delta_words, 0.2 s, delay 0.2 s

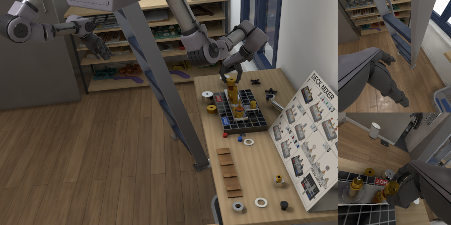R 210 742 1330, 0 100 0, -92 0 39, 36, tips 15 21 124, 23 72 125, 5 73 125, -12 43 55, -28 40 51. L -363 649 1503, 48 84 -25, 9 -33 -94, 96, tips 15 12 123, 26 -105 124, 5 -106 125, -16 -106 122, -40 -102 103. Base. Camera 867, -5 56 83, 100 10 0

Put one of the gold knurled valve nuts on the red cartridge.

R down 6 near 1 tipaway 0 close 15t503528492i499486497m500485496r500499501l500499501 L right 0 B500500500
